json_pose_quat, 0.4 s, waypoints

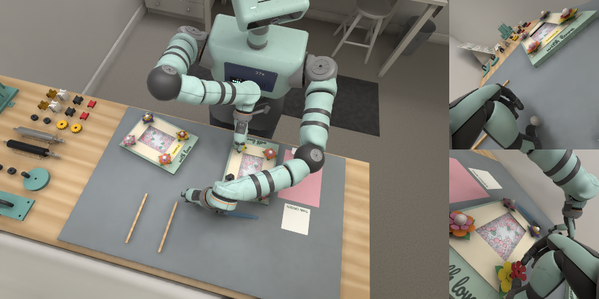R 337 24 57, 1 0 -100, 100 0 1, 17, tips 13 13 91, 16 48 92, 6 37 56. L 571 -72 31, 0 0 -100, -1 100 0, 19, tips 14 -17 90, 14 -61 91, 6 -36 62. Base. Camera 814 55 911, -46 -8 -88, -25 97 4
{"right": {"position": [0.337, 0.024, 0.057], "rotation": [0.003, 0.706, 0.708, 0.001], "gripper": 0.017, "thumb": [0.013, 0.013, 0.091], "index": [0.016, 0.048, 0.092], "middle": [0.006, 0.037, 0.056]}, "left": {"position": [0.571, -0.072, 0.031], "rotation": [0.001, 0.003, -1.000, -0.001], "gripper": 0.019, "thumb": [0.014, -0.017, 0.090], "index": [0.014, -0.061, 0.091], "middle": [0.006, -0.036, 0.062]}, "base": [0.000, 0.000, 0.000]}

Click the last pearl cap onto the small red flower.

{"right": {"position": [0.337, 0.023, 0.054], "rotation": [0.002, 0.706, 0.708, 0.001], "gripper": 0.002, "thumb": [0.013, 0.015, 0.090], "index": [0.016, 0.043, 0.090]}, "left": {"position": [0.572, -0.072, 0.031], "rotation": [0.000, 0.003, -1.000, 0.000], "thumb": [0.014, -0.017, 0.091], "middle": [0.006, -0.036, 0.063]}}
